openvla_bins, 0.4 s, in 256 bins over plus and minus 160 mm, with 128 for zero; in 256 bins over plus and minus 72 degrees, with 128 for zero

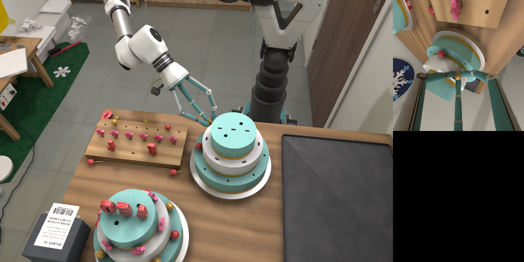R 39 -32 894, 62 76 19, 59 -61 53, 13, tips 0 -14 198, 11 6 198, -11 6 198. Base. Camera 1638, -4 -61 -79

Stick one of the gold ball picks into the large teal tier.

129 131 132 128 128 128 0 128 128 128 128 128 128 128 128 128 128 128 128
